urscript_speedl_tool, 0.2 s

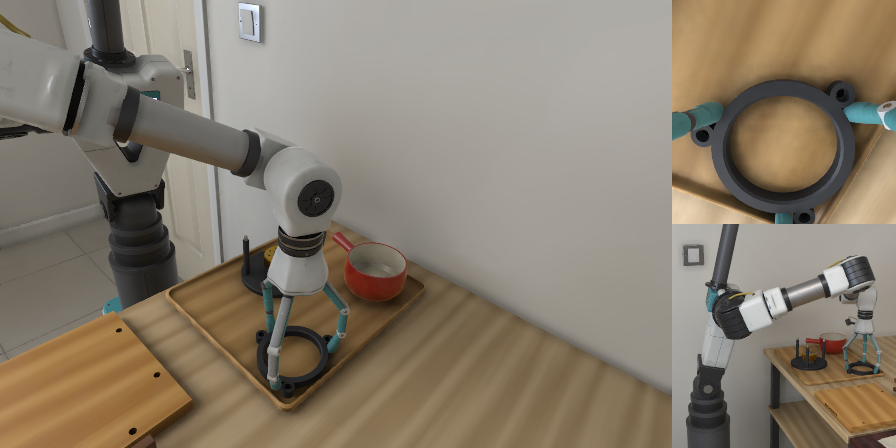R -22 498 431, 0 100 -1, 68 0 -73, 110, tips 0 -60 199, 51 30 200, -55 32 199. Camera 518, 5 51 86, 100 -9 0

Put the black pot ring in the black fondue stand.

speedl(in_tool([0.000, 0.000, 0.000, 0.00, 0.00, 0.00]), a=5)
rq_move(117)
set_thumb([0.000, 0.026, -0.001])
set_index([-0.007, -0.003, 0.000])
set_middle([0.060, -0.031, -0.001])
